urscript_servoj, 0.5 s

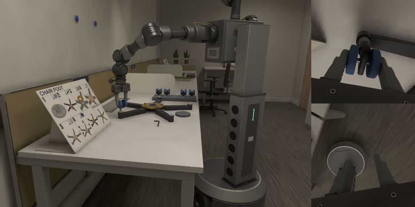R joints 121 40 -117 123 -73 16 -16, 452 -279 333, 1 0 -100, 10 -100 0, 38. L joints 88 100 -125 71 -55 12 -99, 173 783 104, 0 -1 -100, 27 -96 1, 51. Torso joints 794. Base. Camera -1134 1202 429, 87 -44 -24, -45 -89 0
servoj([2.1070, 0.7059, -2.0336, 2.1445, -1.2702, 0.2769, -0.2814]) # right
rq_move(166) # right
servoj([1.5391, 1.7389, -2.1776, 1.2360, -0.9643, 0.2088, -1.7344]) # left
rq_move(136) # left
set_torso([0.794])
set_base([0.000, 0.000, 0.0000])

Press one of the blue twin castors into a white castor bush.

servoj([1.5355, 1.7320, -2.2018, 1.2358, -0.9352, 0.2166, -1.7216]) # left
rq_move(158) # left
set_base([0.000, 0.000, -0.0004])
